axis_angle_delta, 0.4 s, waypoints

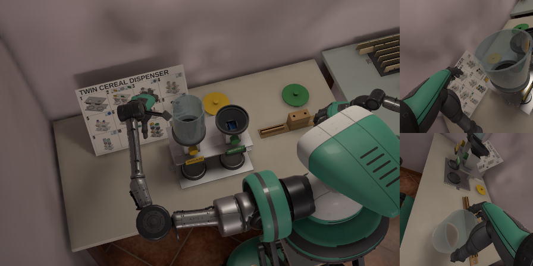R 359 -214 925, -1 0 -100, 50 87 0, 96, tips 17 -15 122, 21 107 124, 4 106 125, -13 101 122, -28 98 106. L 469 441 1125, 0 1 -100, -90 43 0, 96, tips 15 26 115, 21 -120 115, 4 -120 116, -12 -121 113, -28 -116 93. Base. Camera -394 487 2464, 49 -12 -86, -28 -96 -2

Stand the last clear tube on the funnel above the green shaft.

right position: 1.1 3.7 7.7; rotation: 0.48 -0.39 0.79 1.3; gripper: 9.1; thumb: -0.4 1.5 0.2; index: 0.0 -1.5 0.4; middle: 0.0 -0.9 0.1; ring: 0.0 -0.4 0.1; little: 0.0 0.2 -0.1
left position: 0.0 0.0 0.0; thumb: 0.0 0.0 0.0; index: 0.0 0.0 0.0; middle: 0.0 0.0 0.0; ring: 0.0 0.0 0.0; little: 0.0 -0.1 0.0
base: 0.0 0.0 0.0
